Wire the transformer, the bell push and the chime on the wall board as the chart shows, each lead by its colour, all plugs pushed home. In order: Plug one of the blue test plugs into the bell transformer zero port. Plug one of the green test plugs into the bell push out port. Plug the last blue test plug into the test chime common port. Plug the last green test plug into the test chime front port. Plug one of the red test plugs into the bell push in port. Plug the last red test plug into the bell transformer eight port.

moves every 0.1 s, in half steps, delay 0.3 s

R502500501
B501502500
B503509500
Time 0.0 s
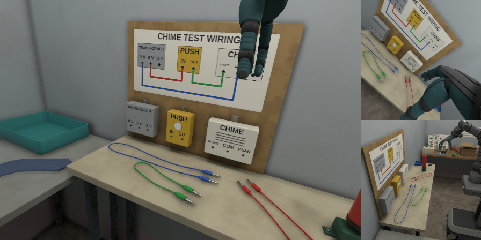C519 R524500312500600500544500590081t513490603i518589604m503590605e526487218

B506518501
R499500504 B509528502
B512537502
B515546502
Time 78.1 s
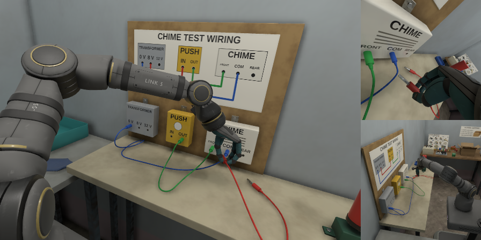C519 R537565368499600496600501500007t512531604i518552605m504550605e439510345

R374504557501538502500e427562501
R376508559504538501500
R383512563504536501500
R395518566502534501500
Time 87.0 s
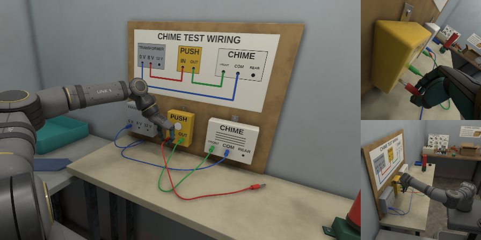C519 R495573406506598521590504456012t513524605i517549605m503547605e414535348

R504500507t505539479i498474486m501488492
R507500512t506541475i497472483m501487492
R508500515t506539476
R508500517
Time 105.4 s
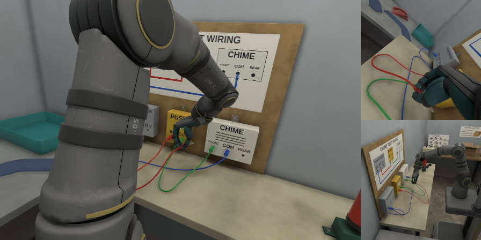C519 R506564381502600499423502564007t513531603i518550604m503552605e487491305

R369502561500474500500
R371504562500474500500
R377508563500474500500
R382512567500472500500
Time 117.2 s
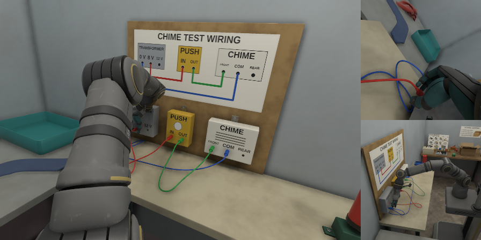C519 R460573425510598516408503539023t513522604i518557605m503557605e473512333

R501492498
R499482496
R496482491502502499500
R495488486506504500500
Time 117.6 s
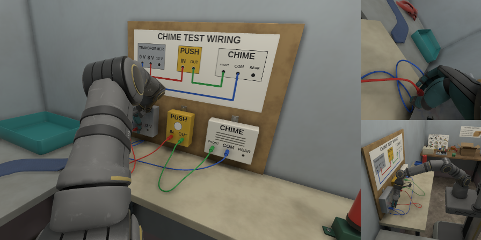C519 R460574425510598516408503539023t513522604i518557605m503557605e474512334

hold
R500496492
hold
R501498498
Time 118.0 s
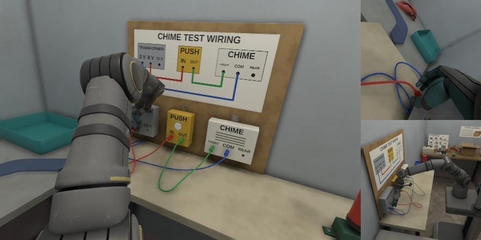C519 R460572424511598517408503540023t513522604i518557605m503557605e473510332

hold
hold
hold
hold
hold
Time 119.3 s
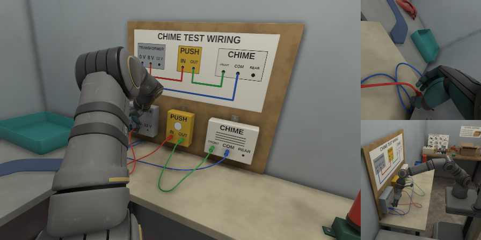C519 R459572424512597519409503541023t513522604i518557605m503557605e473508330

R507498512498500501500
Rt500505500i500494500m500495500
Rt500504500i500494500m500495500
Rt500504500i500494500m500495500
Rt500504500i500494500m500499500
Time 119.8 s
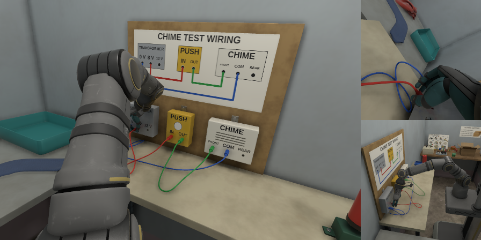C519 R460572425511598519409503541015t513525604i518553606m503553605e473509331

Rt500499500i500494500
Rt501509498i499494498m500495498
R504500501t503525489i498484492m501489495
Rt505538478i498476485m501484493
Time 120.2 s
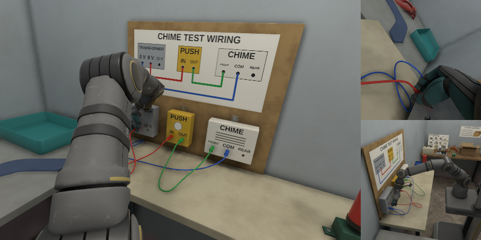C519 R460573425511598518409503541009t513527605i518547606m503551606e473510332

R505498504t506541473i498472482m501483491
R508498508t504538475
R509494513t503536476i498475484
R510494515i498475484
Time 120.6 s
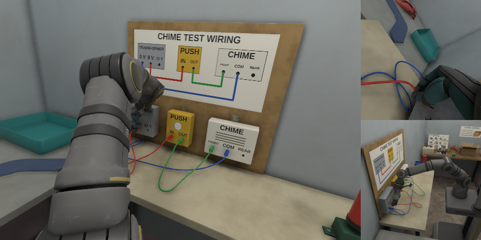C519 R460573425511598518409503540001t516532603i517544605m503549605e473510332

R514494518t502536476m499484492
R514494523502502499500
R516494525
R517494528
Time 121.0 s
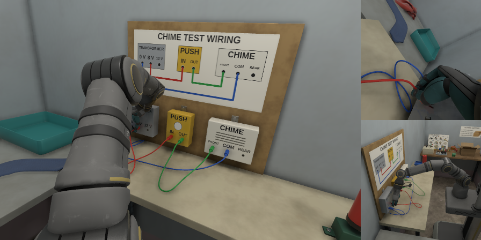C519 R460573426511598517408503540000t518533603i518543604m505548605e474512333

R518494526
hold
hold
hold
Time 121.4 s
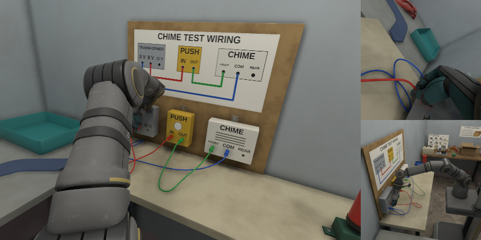C519 R460573427511598517408503540000t519533603i518543604m507548605e474513335

R514494516t500533479i497478486m497486493
R510494509t497517492i498492495m497494497
R507494504t494496500i500508500m497505500
R506492500t493488501i500515501m498510500
R503482497t492486501i500516501m499510500
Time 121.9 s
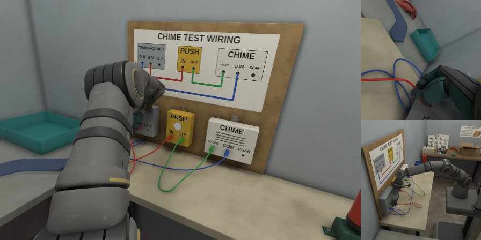C519 R460573427511598517408503539000t520533603i518543604m507548605e474514335

R499472489500502500500t491487501i499513500m498507500
R490460476498504501500t497495500i499504500m499502500
R486450467494508500500t500500501i500499500
R480442451489514501500
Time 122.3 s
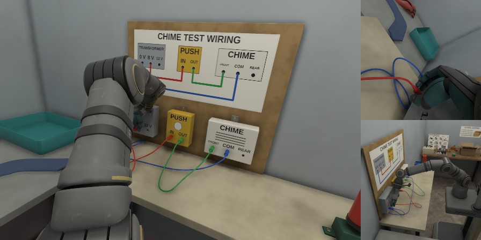C519 R461572427512598518409503541023t513522604i518558605m504558605e474512334

R474436437487520503500t501502500e477452442
R466432420482526503500i500499500
R461428408480530505500
R458426403478530506500
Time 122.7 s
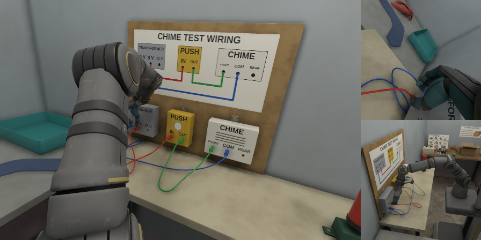C519 R458564421512598514411504545026t512520605i518559605m503558605e473507329

R460428404479528507500
R465438416481524507500
R473450432486520505500
R485468458491512504500
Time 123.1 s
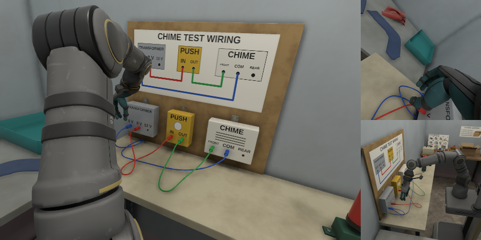C519 R451552406511599502419507559025t512521604i518558605m503558605e470497316

hold
R499494496498502501500
hold
hold
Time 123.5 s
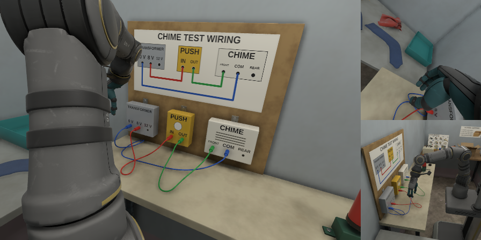C519 R447545395508600494426510566025t512521604i518558605m503558605e471492305

hold
hold
hold
hold
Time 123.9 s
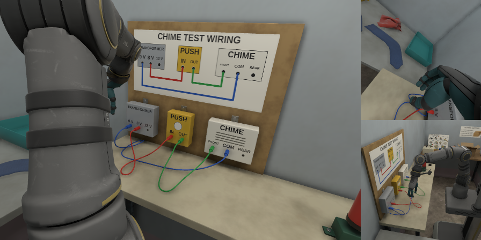C519 R447544395507599493426510567025t512521604i518558605m503558605e472492305

hold
hold
hold
hold
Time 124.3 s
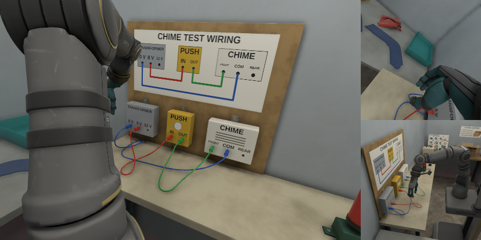C519 R447544395507599493426510567025t512521604i518558605m503558605e472492305

done
